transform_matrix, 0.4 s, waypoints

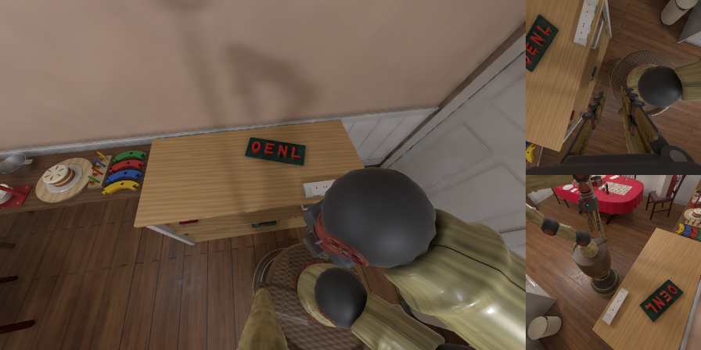R 131 95 1303, 12 -9 -99, -74 -67 -3, 33. Base. Camera 33 203 1728, 48 11 -87, 21 -98 0
matrix: 0.664 -0.738 0.120 0.131 -0.733 -0.674 -0.094 0.095 0.151 -0.025 -0.988 1.303; gripper: 0.033
base: 0.000 0.000 0.000

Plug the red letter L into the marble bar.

matrix: 0.624 -0.775 0.097 0.268 -0.751 -0.629 -0.198 0.118 0.214 0.051 -0.975 1.241
